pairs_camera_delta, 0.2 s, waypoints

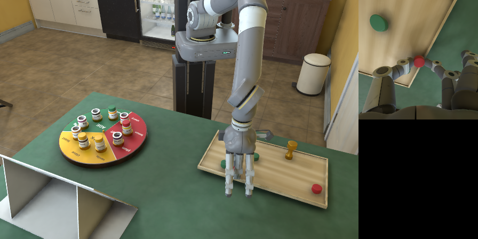R 187 163 967, 1 82 57, -6 57 -82, 21, tips 0 -21 173, 30 108 169, 0 23 177, -30 109 169. Base. Camera 769, -1 -80 -60

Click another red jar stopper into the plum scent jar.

position x=-21 y=-35 z=-17 rotation rx=-0.4 ry=-0.4 rz=-0.2 grip=-15 thumb thumb_x=+0 thumb_y=+32 thumb_z=-17 index index_x=+0 index_y=-8 index_z=+5 middle middle_x=+0 middle_y=-54 middle_z=-36 ring ring_x=+0 ring_y=-8 ring_z=+5 | base forward=+0 left=+0 turn_left=+0.0
